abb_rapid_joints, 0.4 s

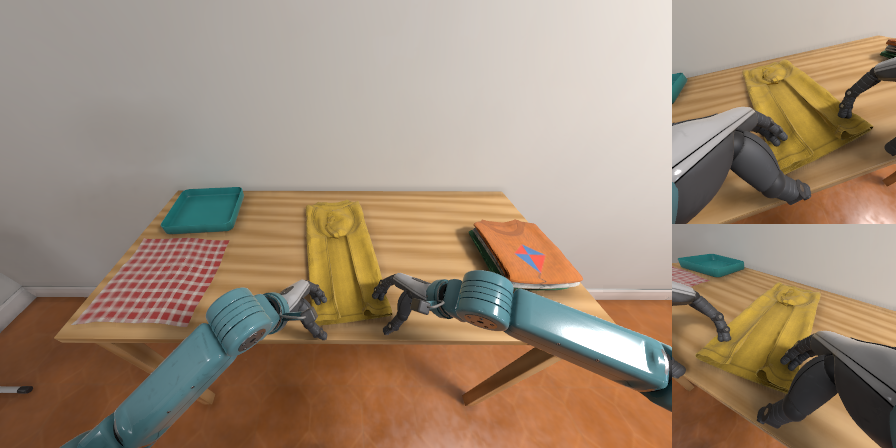R joints 45 51 -61 125 39 -56 75, 428 -103 30, -16 49 -86, 99 9 -14, 71, tips 15 4 125, 21 89 125, 4 90 125. L joints 22 21 -40 127 14 -81 68, 418 32 29, -7 -51 -86, -99 -9 13, 71, tips 15 -4 125, 21 -89 125, 4 -90 125. Torso joints 250. Base. Head 0 43. Camera 174 0 530, 73 0 -68, 0 -100 0
T_ROB_R: MoveAbsJ [44.8,51.3,-61.1,124.8,38.8,-56.1,74.9], vmax, fine, tool0;
T_ROB_R: g_MoveTo 70.6;
T_ROB_R: Set_thumb [15.0,4.0,124.7];
T_ROB_R: Set_index [21.1,89.2,125.3];
T_ROB_R: Set_middle [3.5,90.1,125.3];
T_ROB_L: MoveAbsJ [21.5,21.0,-40.1,126.7,14.4,-80.9,67.8], vmax, fine, tool0;
T_ROB_L: g_MoveTo 70.5;
T_ROB_L: Set_thumb [15.0,-3.9,124.6];
T_ROB_L: Set_index [21.0,-88.8,125.4];
T_ROB_L: Set_middle [4.2,-90.0,125.0];
Set_torso [250.1];
Set_base [0.0,0.0,0.0];
Set_head [0.1,43.1];

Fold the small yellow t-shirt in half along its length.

T_ROB_R: MoveAbsJ [41.2,50.4,-61.0,130.1,31.8,-60.2,80.9], vmax, fine, tool0;
T_ROB_R: Set_thumb [15.1,4.9,124.6];
T_ROB_R: Set_index [21.0,88.9,125.2];
T_ROB_R: Set_middle [3.6,89.8,126.1];
T_ROB_L: MoveAbsJ [18.6,24.3,-39.3,130.8,15.9,-80.4,67.2], vmax, fine, tool0;
T_ROB_L: g_MoveTo 70.1;
T_ROB_L: Set_thumb [15.1,-4.0,124.6];
T_ROB_L: Set_index [20.9,-89.0,125.4];
T_ROB_L: Set_middle [4.2,-89.0,125.8];
Set_base [0.1,0.0,0.0];
